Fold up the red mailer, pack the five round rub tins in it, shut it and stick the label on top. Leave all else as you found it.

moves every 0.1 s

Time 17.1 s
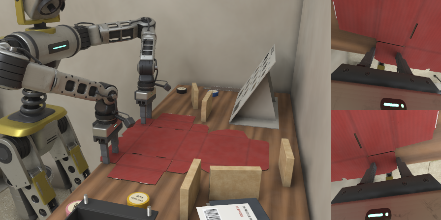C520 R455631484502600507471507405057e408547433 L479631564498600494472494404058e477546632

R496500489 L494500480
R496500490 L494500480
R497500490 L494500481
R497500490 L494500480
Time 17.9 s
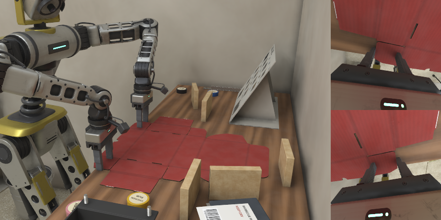C520 R452631475502600507471507405057e400548429 L476631554498600494472494404057e480546623

R502491505 L498491495
R502489506 L498489494e499492501
R502488507e499493500 L498488493
R502487508504499499500e498493500 L498486492496500501500
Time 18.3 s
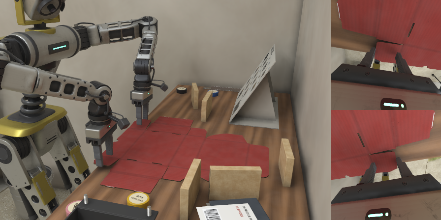C520 R453627475502600507471507405057e399546429 L476627554498600494472494404057e479544623

R502486509506499498500 L498485491493500502500
R503485511508500498500 L497485489492501502500
R504486513509500497500 L496485487491501502500
R505487515510500497500 L496486485490500503500
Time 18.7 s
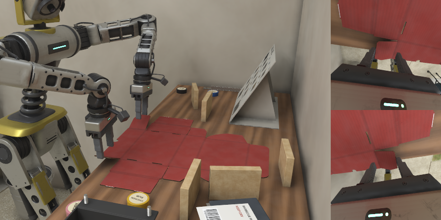C520 R453621477504599513471514405058e396544428 L475621552496599487472486405058e478542627

R505489518511499497500 L495488482488500504500
R506492521512499496500 L494492479488501504500
R507497524513500496500 L493496476487501504500
R508502527513499497500 L492501473488501504500
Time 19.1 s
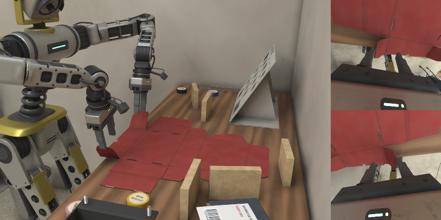C520 R455614483509597524472526408058e394544428 L474614547493597475473474407058e477542629

R509508529512499498500 L491508471488501504500
R509514529512499498500 L491514470489501504500
R503504495500500501490 L505504502502500501500
hold
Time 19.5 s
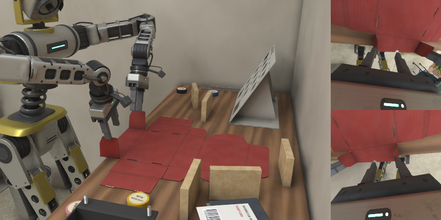C520 R457611488509595529472530409055e396544429 L472611541492595471473470409055e478542627

hold
hold
L500497500498500499500
R500499498500500500509 L501499501
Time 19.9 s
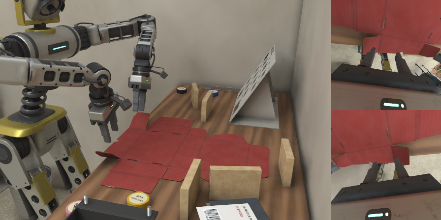C520 R457612486509595529472530409046e395545428 L474612542492595471473470408055e478543628

R495498489495499501500 L502499511504500499500
R490498479491499503500 L503498522508501497500
R490506475491499503500e492496498 L505505525508501497500e497495507
R493515477494500502500e493500498 L506515523506500498500e497499508
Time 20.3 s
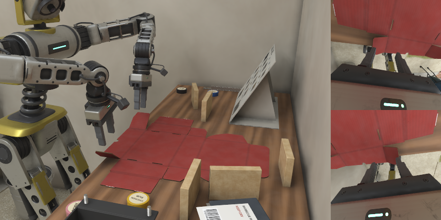C520 R454613479506598520473521406055e393543427 L475613550495598479472478407055e476541631

R496523485 L505523514
R498526494 L502526505501500500500
R501522504501500500500 L499522496499500501500
R504515511503500499500 L497515489497500501500
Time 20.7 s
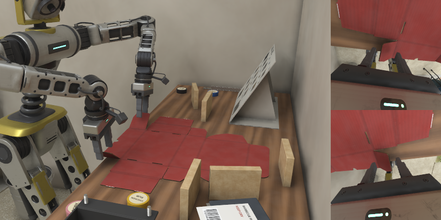C520 R453622476505598518472519406055e393546427 L476622552495598481472480406055e477545631

R504505514504500498500 L496505486496500501500
R504497514504500498500 L496497486496500501500
R504492514505500499500 L496492486495500501500
R504490514505500499500 L496490486495500501500
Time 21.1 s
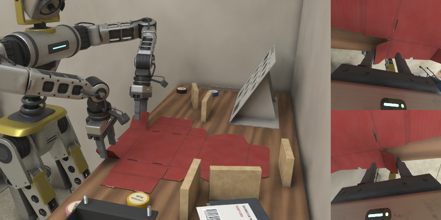C520 R455622482507597524472525407055e395547428 L474622547494597475472474408055e478546629

R504490514505500498500 L495490487496500502500
R504490514505500498500 L496490487495500502500
R504490513505500499500 L496490487494500501500
R504490513506500498500 L496489487494500502500
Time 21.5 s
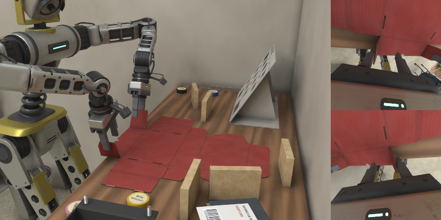C520 R456618487509595531473532409055e396547428 L473618541491594468473467410055e478546628

R505494516507500498500e503499501 L495493484494500502500
R505499519507500498491 L494499481493500502491
R506505519505500498500 L495505480494500502500
R506509518504500499500 L495509482496500501500e504503486
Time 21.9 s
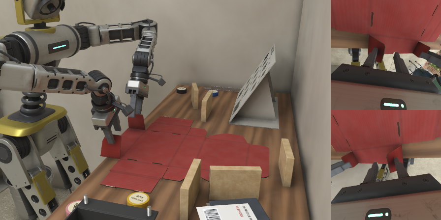C520 R458617495512591539474541413046e398548429 L470617534489591460474458413046e479548625

R505514516e515505506 L495514484e505504483
R504518514 L496517485
R504519511 L497519489
R502520507 L498520493
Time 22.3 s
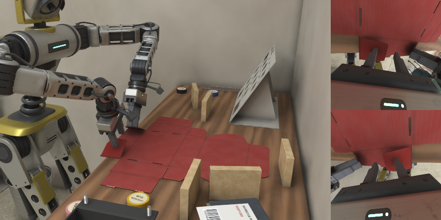C520 R460624501512590541474543413046e404550431 L468623527488590458474457414046e481551618

R501512503 L499512497
R500505501 L500505499
hold
R499500499 L500500501
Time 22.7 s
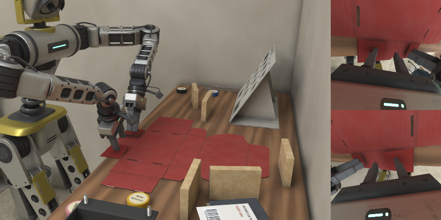C520 R461626502513590541474543413046e405552432 L468626526489590458474457414046e482552617

R497486490496500501500 L503486510504500499500
R493471479491500503510 L506471521509500498509
R492468474488500503500 L507468527512500496500
R491476473487500504500 L508476528513500496500e496475506
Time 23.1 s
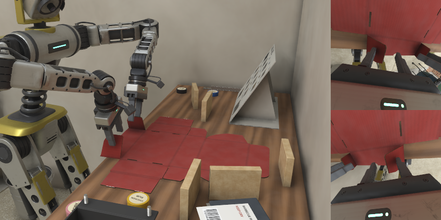C520 R458617495510595531473532409055e402546430 L470617534492594468473467410055e481545620

R493476475487500504500 L508477524513500496500e496475501
R494473480487500504500 L506474520513500496500e496476497
R496481489491500503500 L502480512509500498500e497483496
R499492497
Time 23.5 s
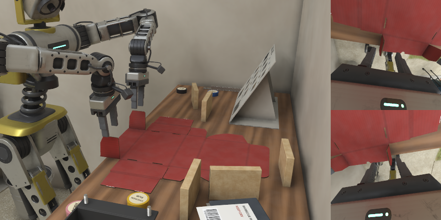C520 R456608486505599514472515405055e401539431 L473607542496599484472484405055e479536621

L501500501501500500500
R501500500
R502501499 L502500500
R517502488499499500500e507497504 L520501500501500500500
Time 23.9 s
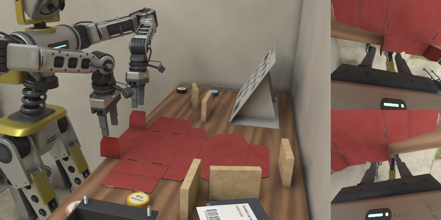C520 R456607486505599514472515405055e401539431 L473607542497599485472485405055e479536620

R535503476 L542503500
R545507471499500501500 L554508500501500500500
R546511471499500501500 L555511499501500499500
R545515472498500500500 L553514498502500499500
